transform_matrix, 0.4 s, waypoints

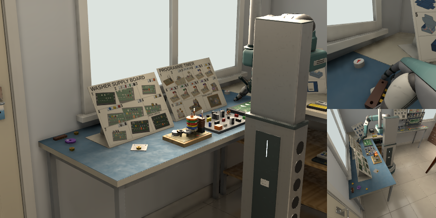R 363 566 794, -20 64 -75, 96 29 0, 54, tips 15 -1 125, 15 94 125, 7 43 74. Base. Camera -1922 -1148 1625, 66 69 -31, 72 -69 -1
matrix: -0.220 0.956 -0.196 0.363 0.713 0.294 0.636 0.566 0.666 0.000 -0.746 0.794; gripper: 0.054; thumb: 0.015 -0.001 0.125; index: 0.015 0.094 0.125; middle: 0.007 0.043 0.074
base: 0.000 0.000 0.000

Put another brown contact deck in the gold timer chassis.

matrix: -0.220 0.956 -0.195 0.364 0.714 0.294 0.635 0.565 0.665 0.001 -0.747 0.793; gripper: 0.048; thumb: 0.015 0.003 0.125; index: 0.015 0.089 0.125; middle: 0.007 0.044 0.074
